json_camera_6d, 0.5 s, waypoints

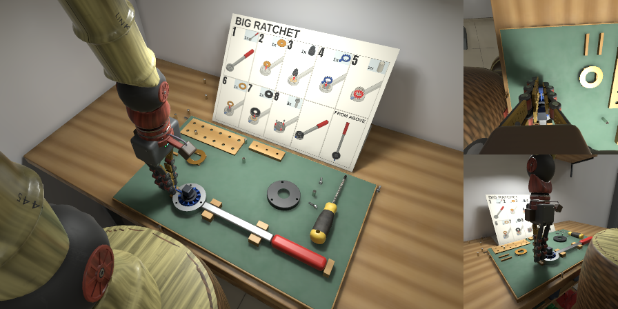R -147 66 752, 1 64 77, 51 -66 55, 9. Camera 654, -6 -66 -75
{"arm": {"position": [-0.147, 0.066, 0.752], "rotation": [-0.860, -0.385, 0.336, 0.511, -0.662, 0.548], "gripper": 0.009}}

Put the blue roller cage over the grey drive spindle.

{"arm": {"position": [-0.147, 0.066, 0.752], "rotation": [-0.860, -0.384, 0.336, 0.510, -0.664, 0.547], "gripper": 0.024}}
